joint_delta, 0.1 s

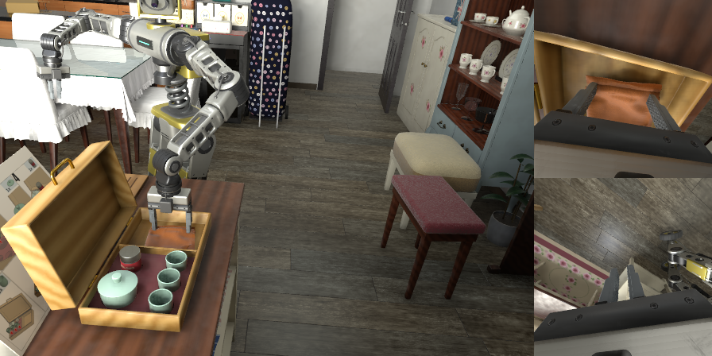R joints 102 81 -111 125 -98 77 -45, 352 -330 182, 10 0 -100, -100 0 -10, 16. L joints 57 79 -88 75 -88 59 40, 358 549 31, 0 -1 -100, -70 71 0, 88. Torso joints 475. Base. Camera 828 1392 726, -62 -62 -48, -73 68 6

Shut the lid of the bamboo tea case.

L518515514510498532481490 B500500500
